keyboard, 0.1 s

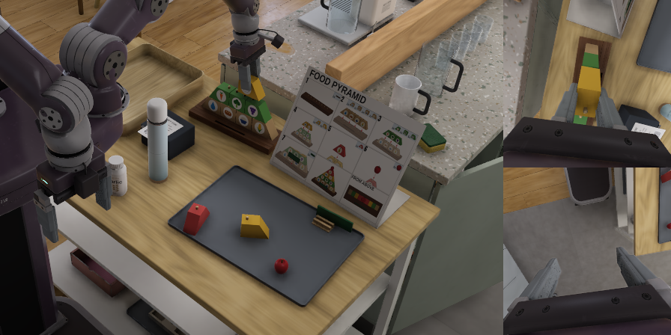R -219 852 820, 0 100 0, 67 0 74, 94. L 78 1117 1606, 14 98 -10, -56 0 -83, 33. Base. Camera 1284, 5 66 75, 100 -7 0

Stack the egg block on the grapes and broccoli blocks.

L> f2 x6
